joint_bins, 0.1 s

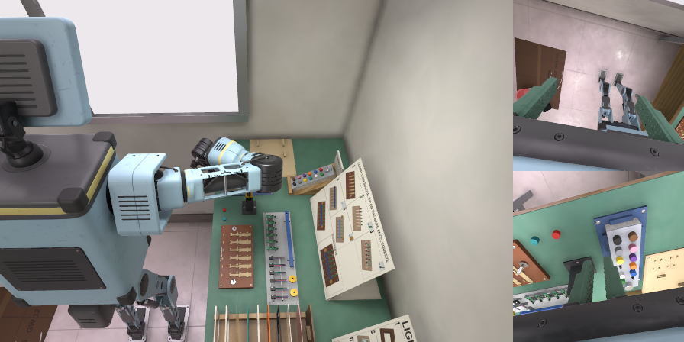R joints 70 76 -90 125 -124 86 145, 302 -420 96, 1 -32 -95, 100 1 1, 16. L joints -18 146 38 97 137 -82 36, 417 261 475, 0 0 -100, 0 -100 0, 110. Torso joints 514. Base. Camera -497 -524 1146, 63 -1 -77, -2 -100 0

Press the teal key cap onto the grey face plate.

121 144 127 140 128 111 127 37 128 128 128 128 128 128 128 255 128 128 128 128
